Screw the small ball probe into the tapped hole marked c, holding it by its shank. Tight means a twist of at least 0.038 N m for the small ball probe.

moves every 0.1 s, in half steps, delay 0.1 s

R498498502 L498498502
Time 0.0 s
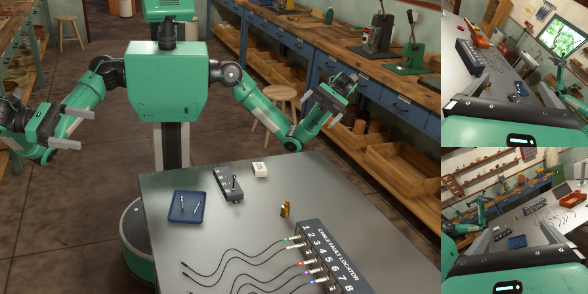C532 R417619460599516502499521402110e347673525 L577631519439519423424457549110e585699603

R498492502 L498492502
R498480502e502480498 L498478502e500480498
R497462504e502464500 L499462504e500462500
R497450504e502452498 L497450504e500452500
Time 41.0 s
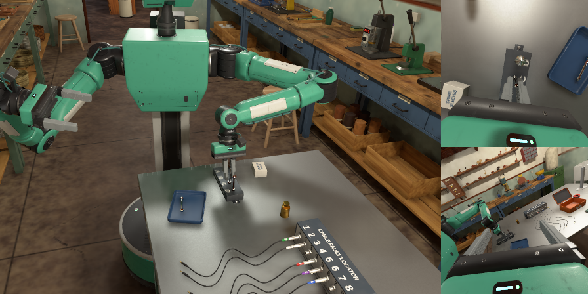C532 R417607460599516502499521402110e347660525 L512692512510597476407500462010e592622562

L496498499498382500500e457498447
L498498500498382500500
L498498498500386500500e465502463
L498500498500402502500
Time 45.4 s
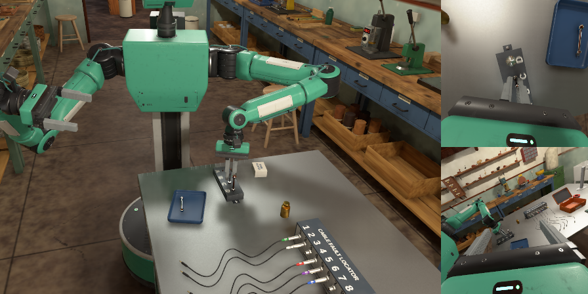C532 R417607460599517502499521402110e347661525 L512692512500597474400500502010e596619567

L494500501500382500500
L496500499500382500500e457510445
L496498499500380500500
L496498497498380500500
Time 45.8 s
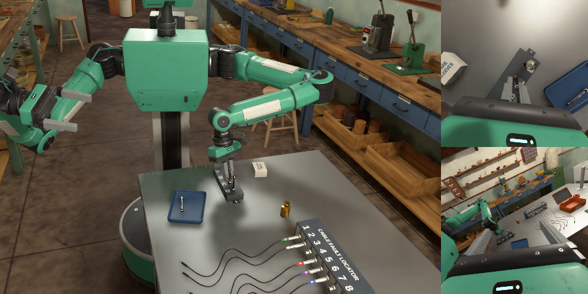C532 R417607460599517502499521402110e347660525 L512693512519597483432501426010e587620555

L498498498498388500500e470512467
L500498498500406502500
L500498500500430500490
L500500502500462500500
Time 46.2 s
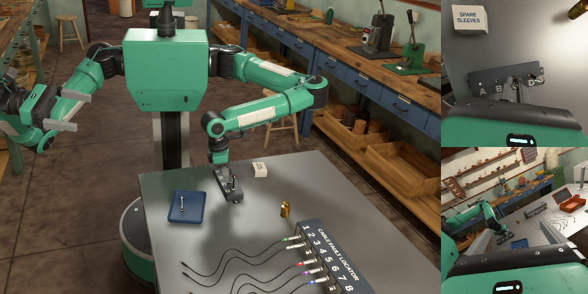C532 R417607460599516502499521402110e347660525 L511693511526597500500500400008e581622549

hold
hold
hold
hold
L500498502500528500500
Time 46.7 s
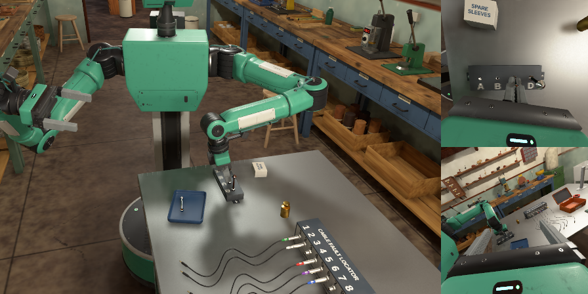C532 R417607460599516502499521402110e347660525 L511693511526596503511500401002e580623548

L499498504500560500500
L501498506498590500500e518488517
L501498506500608500500
L503498507500616498500e533488535
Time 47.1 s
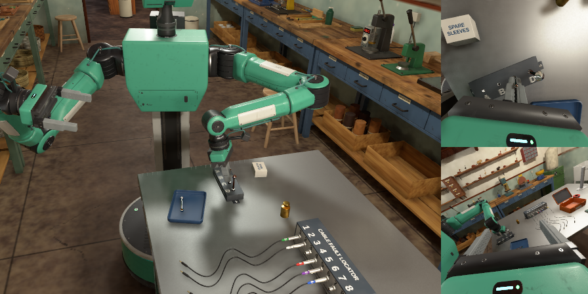C532 R417607460599516502499521402110e347660525 L511693512524597491464500407002e582622550

L503498505500618498500
L505498505500620498500e541490550
L506498503500620498500
L506498503500618498500e539490554
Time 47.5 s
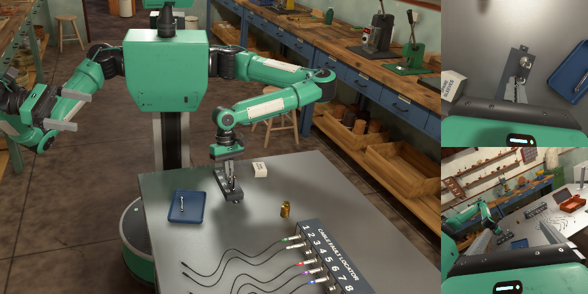C532 R417607460599516502499521402110e347660525 L512693512509597476406500466002e590620559

L506498501500618498500
L506498501500614498500e526492542
L504498501498610498500
L504498499498608498500
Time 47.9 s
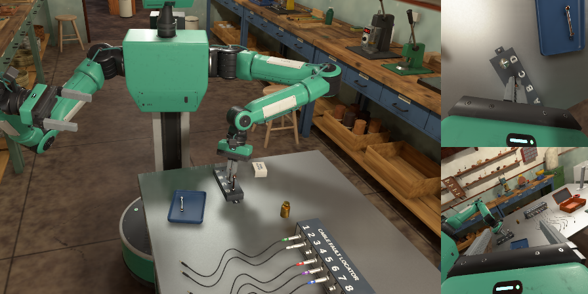C532 R417607460599517502499521402110e347660525 L513693512488597478412500547002e597619570

L504498499500608498500e505492507
L503498496500608498500
L503498496498610498500
L503498496498602498500
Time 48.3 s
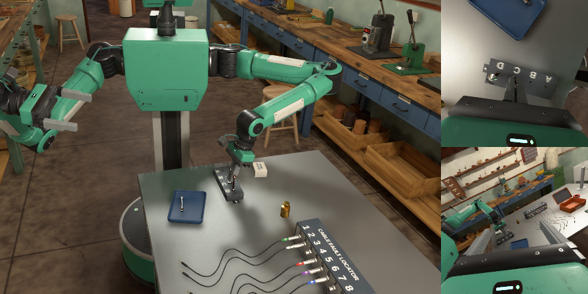C532 R417607460599516502499521402110e347660525 L513693512475597496481499598002e598618571

L502498498498582498500
L502498498498552498510
L502498500498524500508
hold
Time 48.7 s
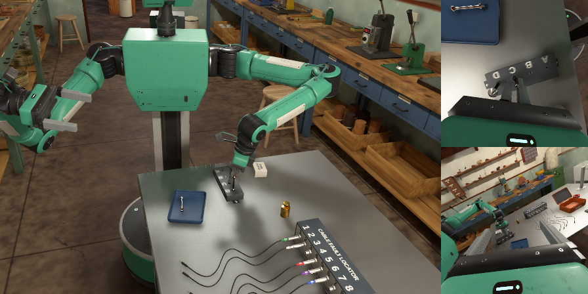C532 R417607460599516502499521402110e347660525 L513693511475597506522500597010e596619568

L500498502
L498498502500484498500e497492495
L499498504500458500500
L499498506500428500500
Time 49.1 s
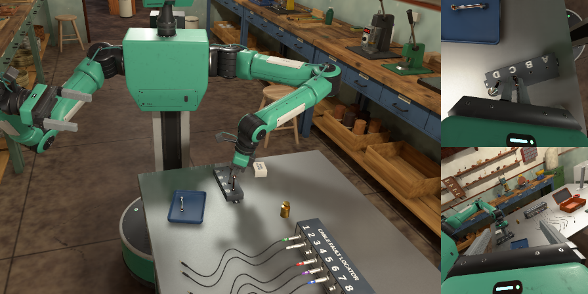C532 R417607460599517502499521402110e347660525 L513693511475597504515500599010e596618568

L501498506500404500500
L497498506500394500500e507494511
L497498506500390502500
L495498505500388502500
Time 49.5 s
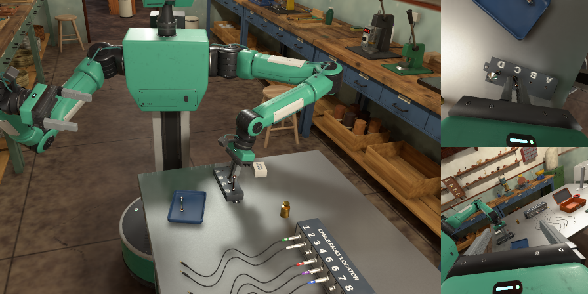C532 R417607460599517502499521402110e347660525 L513693512480597485441500581010e599617572

L495500505500386502500
L495500503500386500500e481500465
L496498501500384500500
L494498501500382500500
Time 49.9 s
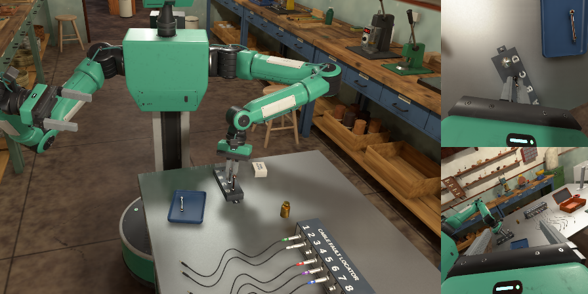C532 R417607460599517502499521402110e347660525 L513693513495597475403500523010e597618569

L494498501500382500500e458504439
L496498501498382500500
L496498499498382500500
L496500499500382502500e456512451
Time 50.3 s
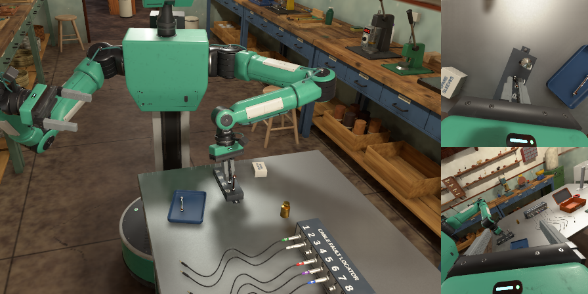C532 R417607460599516502499521402110e347660525 L512693512516596479419501442010e589619558

L496500497500382502500
L498498498500388500500
L500498500500404500500e477512477
L500498500500430500490
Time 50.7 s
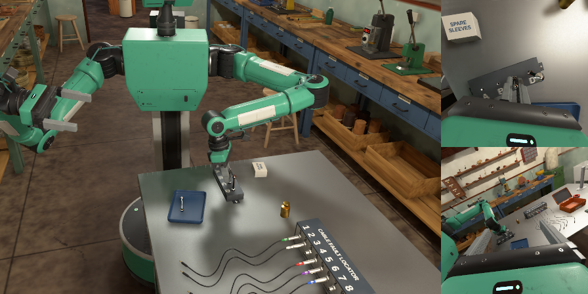C532 R417607460599516502499521402110e347660525 L511693511526596497486500401010e582622549

L500498500500462500500
hold
L500498502
hold
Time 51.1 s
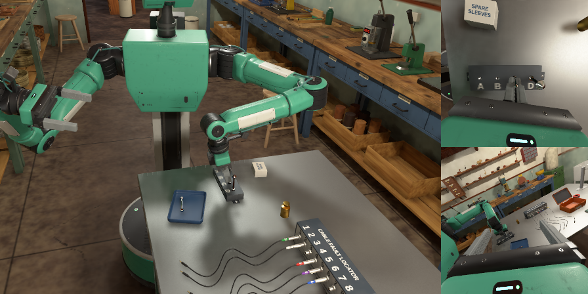C532 R417607460599517502499521402110e347660525 L511693511526596504511501401002e580623548

hold
L500498502498528500500
L499498504498560500500
L501498506500590500500e518490517
L501498506500608500500
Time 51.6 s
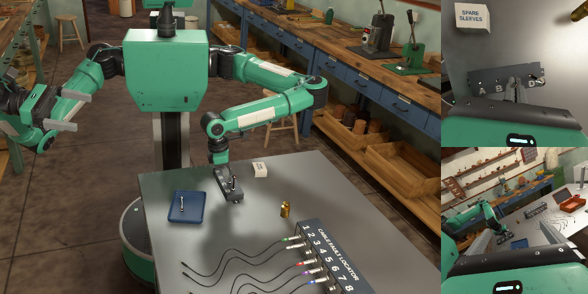C532 R417607460599516502499521402110e347660525 L511693511526596498491500400002e581622549

L503498507500616498500e533488535
L503498505500618498500
L503498505500618498500e540486548
L505498505500618500500
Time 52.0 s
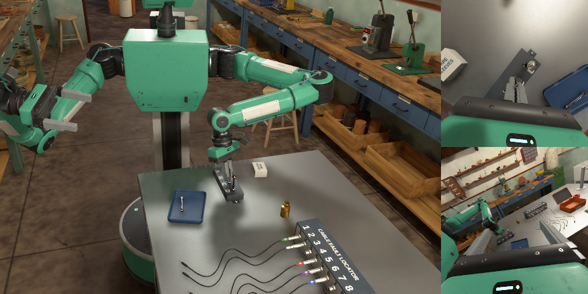C532 R417607460599516502499521402110e347661525 L512693512514597478415500447002e590619559

L506498503500618498500e539490554
L506498503500618498500
L506498501500614498500
L504498501500612498500e516494529
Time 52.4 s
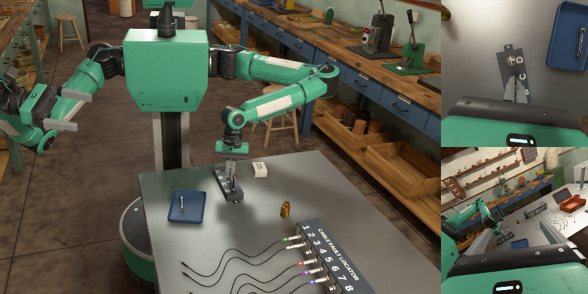C532 R417607460599517502499521402110e347660525 L512693512495597475402500519002e596618567

L504498499498608498500
L504498499498608498500
L504498499498610498500
L503498496498610498500e489496480
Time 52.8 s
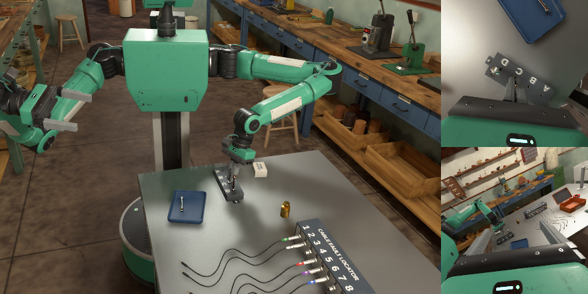C532 R417607460599517502499521402110e347660525 L513693512478597486444500583002e599618573

L503498496498600498500
L502498498498580498500
L502498498498554498510
L502498500498526498508
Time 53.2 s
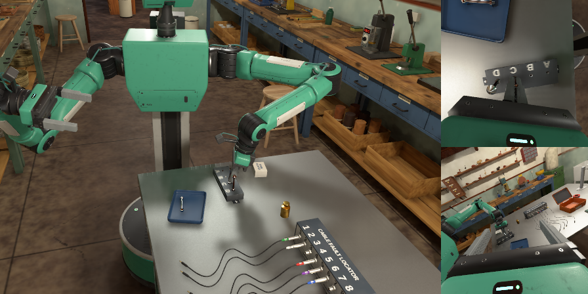C532 R417607460599516502499521402110e347660525 L513693511474596503511500599002e597618569

hold
L500498502
L498498502500484500500
L499498504500456500500
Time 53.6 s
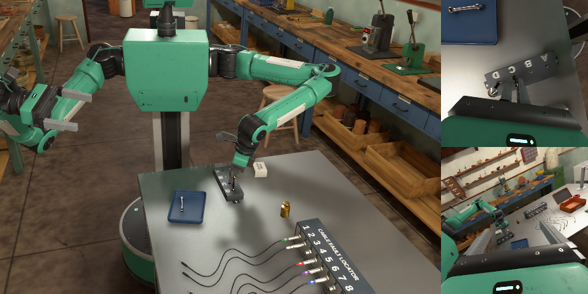C532 R417607460599517502499521402110e347660525 L514693511475597506523500597010e596618568

L499498506500428500500e508494515
L501498506500406500500
L497498506500394502500
L497498506500390502500
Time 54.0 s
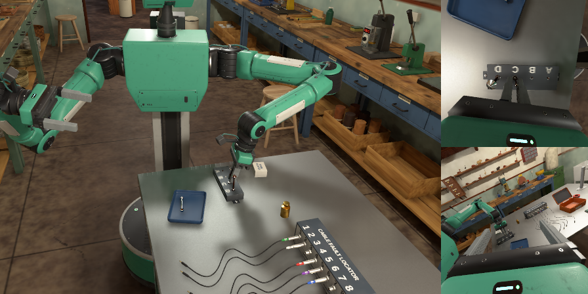C532 R417607460599517502499521402110e347660525 L513693512476597494477500597010e598617571

L497498506500392500500
L495498503500390500500e491520480
L495500503500388500500
L495500503500386502500
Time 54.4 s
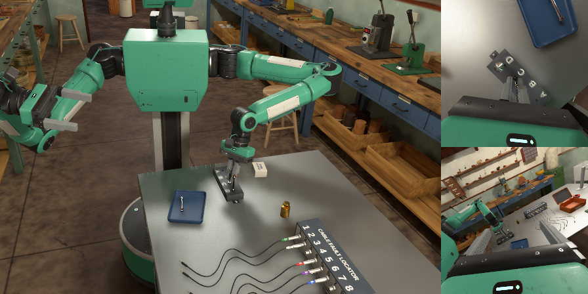C532 R417607460599517502499521402110e347660525 L513693512487597479415500553010e598619571

L493500503498384502500e467508449
L494498501498380500500
L494498499500380500500
L496498499500382500500e456510443
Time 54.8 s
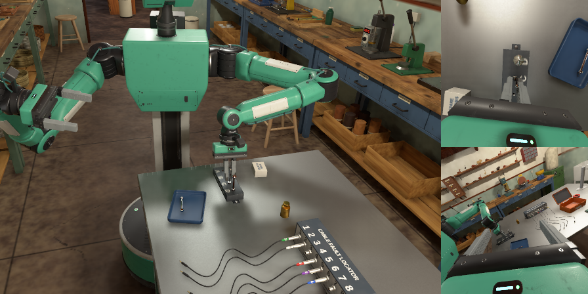C532 R417607460599517502499521402110e347660525 L512693512507597475404500472010e592622562

L496498499500382500500e457498447
L498498500500382500500e458496454
L498498498500386502500
L498498498500404502500
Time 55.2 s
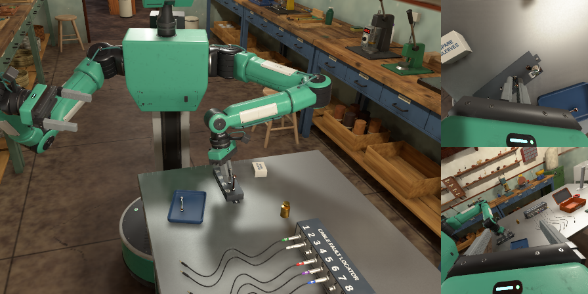C532 R417607460599516502499521402110e347660525 L511693512524597489457501409010e584622551

L500498500500426500490
L500498502500458500500
hold
hold
